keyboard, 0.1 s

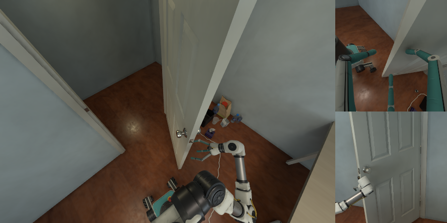R 190 962 286, -72 69 12, 32 18 93, 101, tips 0 -57 199, 49 28 200, -50 28 200. Base. Head -33 56. Camera 1792, 0 83 56, 100 0 0

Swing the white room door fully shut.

> a24 f1 w4 i1 q2
